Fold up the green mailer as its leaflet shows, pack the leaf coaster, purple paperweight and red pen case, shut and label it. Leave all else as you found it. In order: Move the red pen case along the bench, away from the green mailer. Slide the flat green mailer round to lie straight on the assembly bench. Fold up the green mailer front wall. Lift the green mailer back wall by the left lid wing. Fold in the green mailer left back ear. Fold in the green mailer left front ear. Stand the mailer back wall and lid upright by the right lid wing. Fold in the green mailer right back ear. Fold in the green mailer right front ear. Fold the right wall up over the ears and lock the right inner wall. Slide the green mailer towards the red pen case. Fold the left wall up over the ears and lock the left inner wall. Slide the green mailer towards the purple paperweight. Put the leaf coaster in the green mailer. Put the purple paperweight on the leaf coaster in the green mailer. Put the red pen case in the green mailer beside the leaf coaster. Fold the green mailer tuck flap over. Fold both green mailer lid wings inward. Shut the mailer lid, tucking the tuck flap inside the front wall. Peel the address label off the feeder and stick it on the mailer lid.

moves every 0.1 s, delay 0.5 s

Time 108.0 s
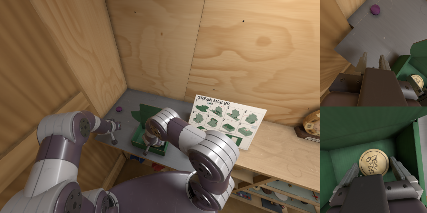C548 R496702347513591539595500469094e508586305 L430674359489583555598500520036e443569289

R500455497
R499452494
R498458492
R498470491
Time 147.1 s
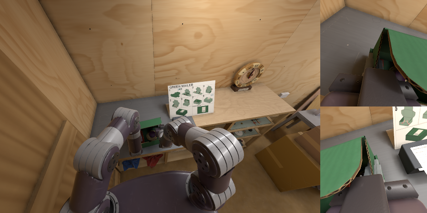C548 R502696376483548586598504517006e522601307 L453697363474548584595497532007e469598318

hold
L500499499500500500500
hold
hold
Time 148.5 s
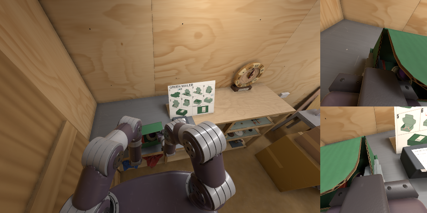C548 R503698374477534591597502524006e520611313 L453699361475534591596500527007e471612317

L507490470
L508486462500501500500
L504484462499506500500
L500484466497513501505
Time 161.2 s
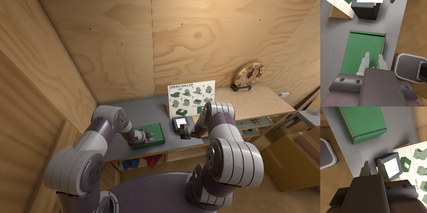C548 R535695361466575556499440580024e552586309 L484695355544582537528526408020e454583312

R507497496510502498500e509518504 L487496503496498500500
Re503508502 L495498500498499500500
hold
hold
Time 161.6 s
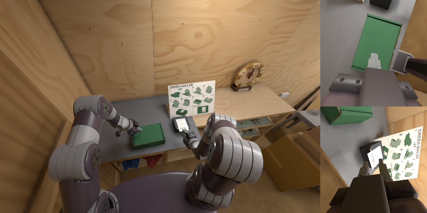C549 R548694359481545587496411545031e561601309 L464690363543587522537505407000e442579317

hold
hold
R500508503505500501500e502518506 Le500500500
R499516506509500502500e504537510 Le500500501
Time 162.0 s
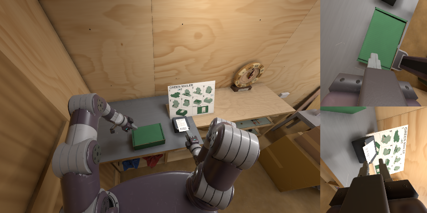C548 R551694358485534593494406534031e563606311 L459689364543588518540499408000e439580318

R499522509512500502500e504549513 L500500499e500500502
R499523512513500502500e501549510 Le500500503
R497519514510500501500
R496512515506500501500
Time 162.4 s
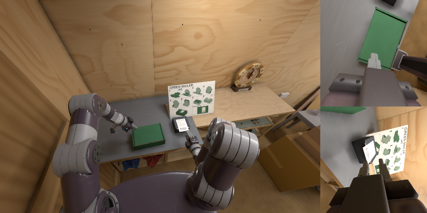C548 R551695359485532593495405532031e564608312 L459689365543588518540499408000e440579318

R496506516
R497503516
R498501513
R498501509
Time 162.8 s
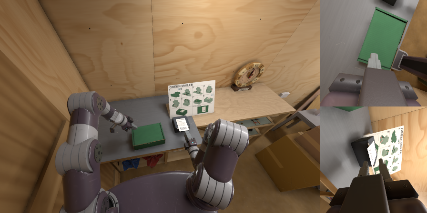C549 R550703364483516597497401516031e563626315 L459688364543589518540499408000e439578318

hold
hold
hold
R500499499500500500469
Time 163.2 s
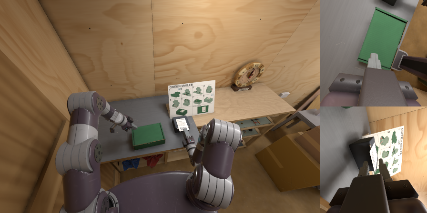C548 R549705370483514598498401513031e561629318 L459688364543588518540499408000e440578318

hold
hold
hold
hold
R500501499499500500500
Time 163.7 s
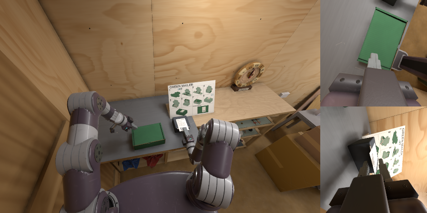C549 R548705372483514598498401514031e560629318 L459688364543588518540499408000e439578318

hold
hold
R500493497 L499498499
R500484495 L499497498501500500500
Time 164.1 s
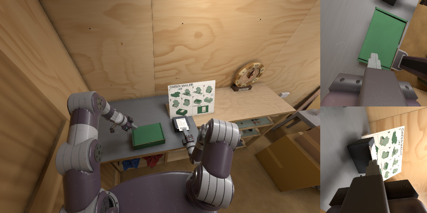C548 R548705373483513598498401513000e560629319 L459688365543588518540499408000e440578319

R501476492 L498496497
R500470492 L498496497
R496469493
R489470494e492473504 L499498499e500500501
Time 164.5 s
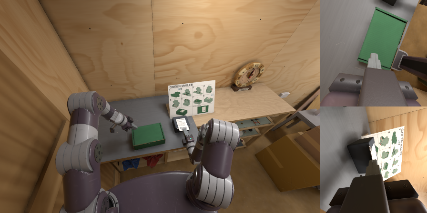C548 R548704372483513598497401513000e560629319 L459688365543588518540499408000e440578319

R476473496500499500500e479475510 Le500500500
R463476497499498500500e462477510 Le500500499
R450480497499498499500
R443483495499498499500
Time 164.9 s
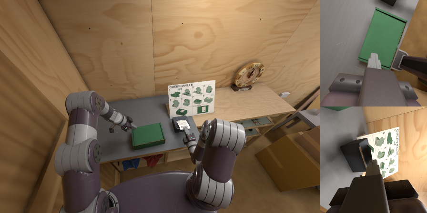C548 R548693369484515598498401514000e560616318 L458687364543588519540500408000e439577318

R440488492498498500500
R441493489498498500500
R442500485498498500500
R443506482498498499500 L501499499
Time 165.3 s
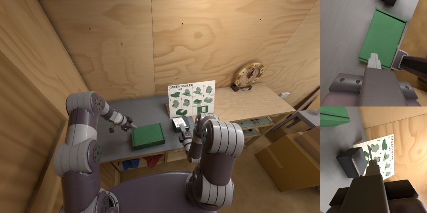C549 R537685368482516597497401516000e551609320 L458687364543588518540500408000e439577317

R445508480498498499500
R449508481
R462506485499498500500
R475503490
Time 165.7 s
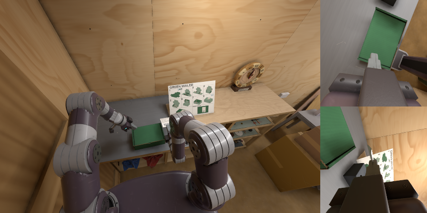C549 R513681365480519596496402519000e525602317 L459687364543588519540500408000e439577317

R488501495499499500500
hold
hold
hold
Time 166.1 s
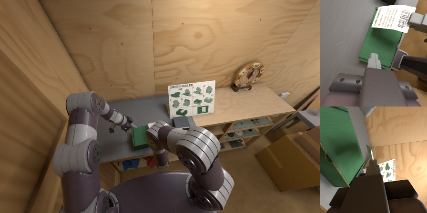C548 R491684357478521595495402521000e503603305 L459687364543588519540500408000e440577318

hold
hold
R502499500
L502499499
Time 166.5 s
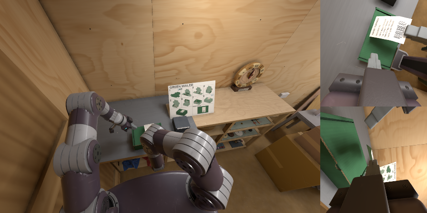C548 R486685355478522595495403522000e498604301 L459687364543588519540500408000e439577318

hold
hold
hold
R501505498 L507501504
R501511498 L515504509
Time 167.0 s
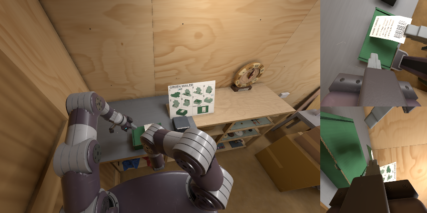C548 R487685356477522595495403522000e499604301 L459687364543588519540500408000e440577318

R501516498 L522507513
R502518499 L526507515
R502518498 L526508513
R501516497 L525509511501499500500
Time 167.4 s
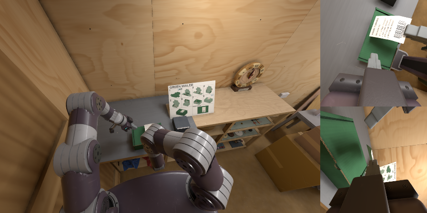C548 R487685356477522595495403522000e499604301 L459687364543588519540500408000e440577318

R501513496 L524510508
R501511495 L524510505
R501510496 L521511503
R501509497 L516512503
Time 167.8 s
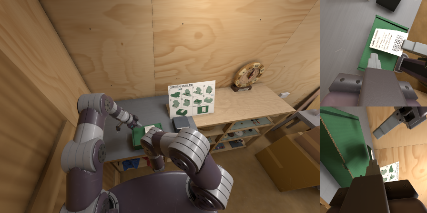C549 R487693355478522595495402522000e498612301 L469691371543588518540500408000e447583321

R501507497 L510513502
R501505498 L505512501
R500503498 L502510499
L501506499
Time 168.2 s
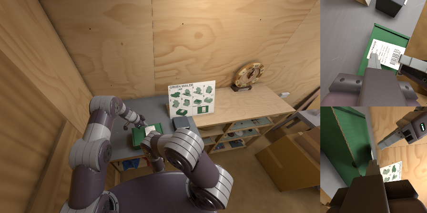C548 R487698354477522595495402521000e497616301 L478695374543588519540500408000e452587323

L501503498
hold
hold
hold
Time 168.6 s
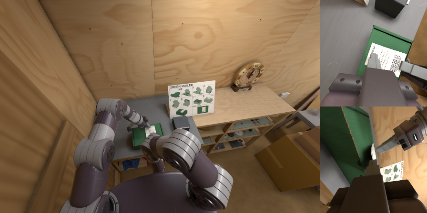C549 R488701353477522595495403522000e497620300 L482701375543588519540500408000e455592325

L500500500
L500501499
L500502499
L500502499
L500502499
hold
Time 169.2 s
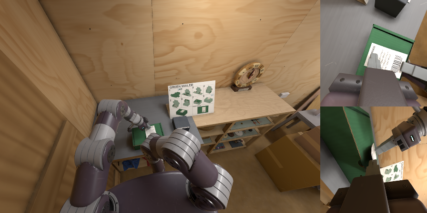C548 R487701353477522595495403522000e497620300 L482702375543588519540500408000e455594325

hold
L501501499
R501498499 L501502499
R501497499
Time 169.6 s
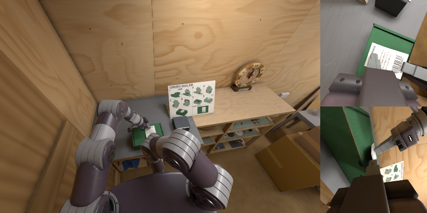C549 R487701353477522595495403522000e497620300 L482703375543588519540500408000e455594325

R501497499500500500514
L501503499
hold
L501502499
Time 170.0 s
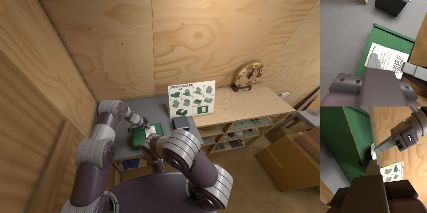C548 R487701354477522595494403522000e497620301 L482703375543588519540500408000e455595326

R500499498
R502498494
R505497489500499500500 L501503499
R512496488499497500500
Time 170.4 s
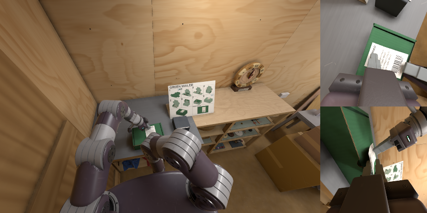C548 R488701354478522595494403522014e497620301 L482703375543588519540500408000e455595326

R520495492499496500503 L501502499
R531494500499493500503
R538492507499490500514 L501503499
R543489511499487500500
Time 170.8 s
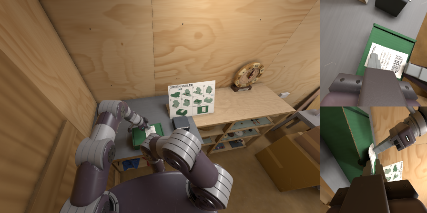C548 R488700351477522595494403522014e497619300 L482703375543588519540500408000e455595326

R544486512500486501515
R545482514501485501500
R546480515501484501500 L501502499
R541482513501485500504
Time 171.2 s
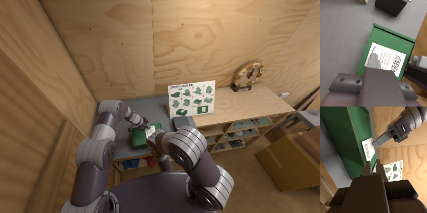C548 R498698351470524592492403523030e503618304 L482703375543588519540500408000e455595326

R532486509501489500500
R519492505500493500500
R508496502
R501498500500499499500
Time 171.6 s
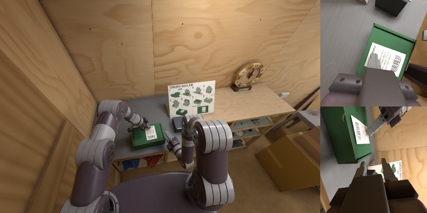C548 R517691357450524583488403521046e548610322 L481703375543588519540500408000e454595326

R499499500 L500503498
hold
hold
hold
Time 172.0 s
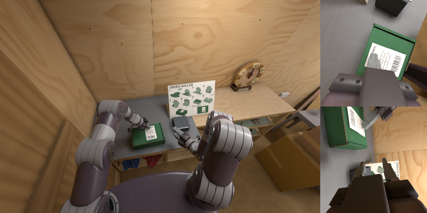C548 R527688360441524577486403520050e564606320 L481703375543588519540501409000e454595326

hold
R498500499
hold
hold
hold
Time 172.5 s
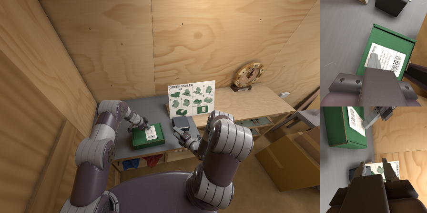C548 R527688360441525577485403519050e564605320 L481703375543588520540501408000e454595326

L501497496
L502492492499500500500
L503491483
L505495474
L504502476
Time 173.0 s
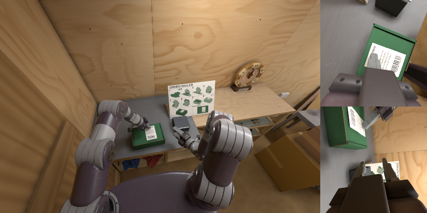C548 R526688360441524577485403519050e564606320 L481703375543588520540501408000e454595326

L503508483
L501511492
L499510497
L499506499
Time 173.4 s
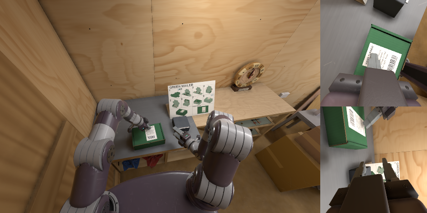C549 R527688360441525577485403520050e564605320 L482701371543588519540500409000e455591324

hold
hold
L499499497
R499499500 L500493494
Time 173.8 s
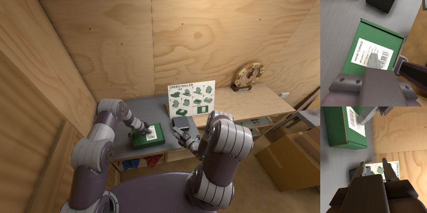C548 R526688360441524577485403519050e564606320 L484704365543588519540500408000e456591323

L503491486
L505493476
L505500476
L503507483
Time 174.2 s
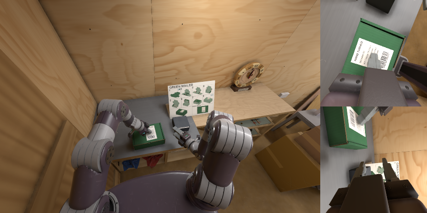C548 R526688360441524577485403519050e563606321 L484704366543588519540500408000e456591324

L501511491
L499510497
L499506499
hold
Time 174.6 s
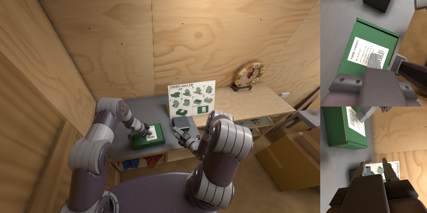C549 R527688360441525577485403520050e564605320 L486701358543588519540500409000e458587320

hold
hold
L496498498
L490489496500500501514
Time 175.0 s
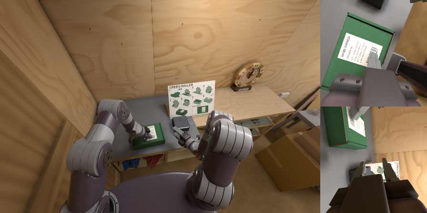C548 R526688360441524577485403519050e564605321 L486704356543588519540500408000e458589321

L480477492
L469470486500500500516
L458468481
L452468480499500500516
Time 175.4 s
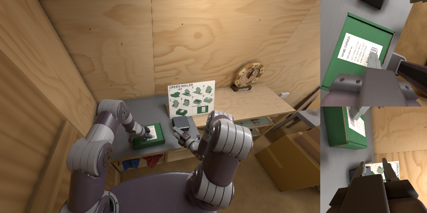C548 R526688360441524577485403519050e563606321 L486704356543588519540500408000e458589321

L452470480
L456473482500501500504
L466479485
L477486490
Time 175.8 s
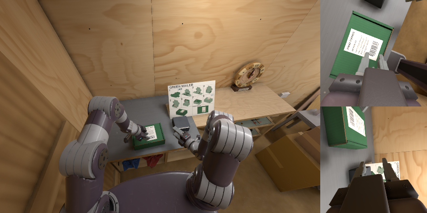C549 R526688360441525577485403520050e563605320 L478697352543588519540500409030e452581317

L488493494
hold
hold
hold
